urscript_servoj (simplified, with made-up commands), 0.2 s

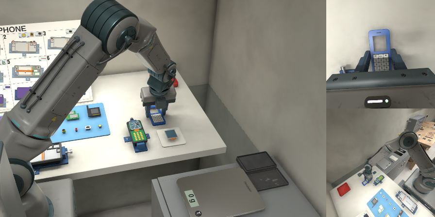R joints 74 41 26 100 -4 31 -53, 433 -427 17, 31 1 -95, 2 -100 0, 47. Torso joints 501. Base. Camera -543 -191 725, 80 -21 -57, -25 -97 2
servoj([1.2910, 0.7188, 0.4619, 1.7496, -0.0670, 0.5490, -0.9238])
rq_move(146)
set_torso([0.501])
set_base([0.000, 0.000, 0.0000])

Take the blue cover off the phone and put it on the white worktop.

rq_move(111)
set_base([0.000, 0.000, -0.0001])
